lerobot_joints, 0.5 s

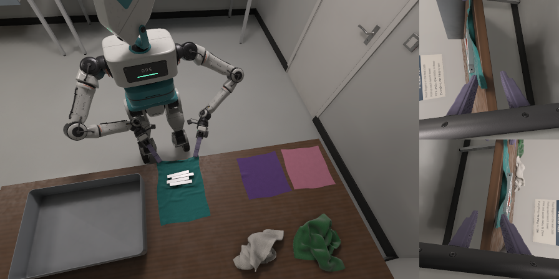R joints 58 33 -125 117 -38 -80 34, 445 -66 791, 90 30 -31, 34 -5 94, 50. L joints 38 60 -91 113 -59 -33 34, 477 140 791, 80 -51 -31, -34 5 -94, 51. Torso joints 345. Base. Camera 988 -37 1888, -46 23 -86, 35 93 6
{"right_j1.pos": 58.5, "right_j2.pos": 33.4, "right_j3.pos": -124.8, "right_j4.pos": 117.1, "right_j5.pos": -38.0, "right_j6.pos": -80.0, "right_j7.pos": 33.6, "right_grip.pos": 39, "left_j1.pos": 37.6, "left_j2.pos": 59.9, "left_j3.pos": -91.3, "left_j4.pos": 112.9, "left_j5.pos": -58.8, "left_j6.pos": -32.7, "left_j7.pos": 33.7, "left_grip.pos": 40, "t1.pos": 344.7, "forward.pos": 0.0, "left.pos": 0.0, "turn_left.pos": 0.0}

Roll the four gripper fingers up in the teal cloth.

{"right_j1.pos": 59.2, "right_j2.pos": 34.0, "right_j3.pos": -124.1, "right_j4.pos": 119.5, "right_j5.pos": -36.9, "right_j6.pos": -80.8, "right_j7.pos": 32.0, "right_grip.pos": 34, "left_j1.pos": 38.6, "left_j2.pos": 61.1, "left_j3.pos": -91.2, "left_j4.pos": 115.2, "left_j5.pos": -56.2, "left_j6.pos": -32.7, "left_j7.pos": 31.5, "left_grip.pos": 34, "t1.pos": 344.9, "forward.pos": 0.0, "left.pos": 0.0, "turn_left.pos": 0.0}
